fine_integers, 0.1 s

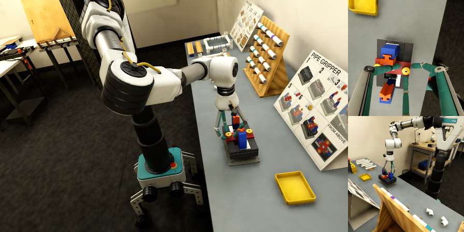R 390 -342 96, 0 0 -100, -90 43 0, 37, tips 0 -25 199, 21 12 199, -22 12 199. Base. Camera 251 -1018 740, -7 80 -59, 98 -6 -19
39002,-34209,9616,16780,-26549,-70,3654,0,-2452,19914,2099,1155,19938,-2242,1222,19944,0,0,0

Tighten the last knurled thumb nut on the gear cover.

38992,-34223,9621,17864,-25829,-79,3515,0,-2263,19916,1962,1119,19942,-1974,1108,19939,1,12,0
